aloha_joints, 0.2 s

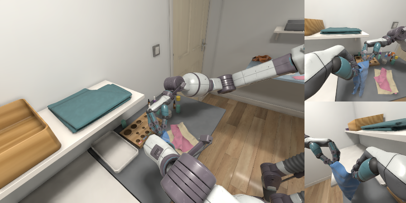R joints 74 19 -48 89 74 -55 28, 762 167 276, -27 65 -71, 86 50 13, 0, tips 21 50 153, 30 63 155, 6 60 154. L joints 54 54 -18 104 88 -64 14, 717 279 303, -6 -56 -83, -94 31 -14, 0, tips 21 -53 153, 30 -70 156, 6 -67 154. Torso joints 484. Base. Camera 632 605 755, 27 -78 -57, -96 -27 -9
[0.940, 0.944, -0.315, 1.813, 1.531, -1.109, 0.238, 0.00, 0.021, -0.053, 0.153, 0.030, -0.070, 0.156, 0.006, -0.067, 0.154, 1.290, 0.332, -0.830, 1.558, 1.285, -0.961, 0.484, 0.00, 0.021, 0.050, 0.153, 0.030, 0.063, 0.155, 0.006, 0.060, 0.154, 0.484, 0.000, 0.000, 0.000]

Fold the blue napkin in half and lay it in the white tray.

[0.902, 0.926, -0.289, 1.774, 1.602, -1.097, 0.231, 0.00, 0.023, -0.064, 0.148, 0.030, -0.059, 0.151, 0.006, -0.062, 0.152, 1.345, 0.336, -0.866, 1.588, 1.209, -1.002, 0.499, 0.00, 0.023, 0.068, 0.147, 0.029, 0.049, 0.149, 0.006, 0.055, 0.152, 0.484, 0.000, 0.000, 0.000]
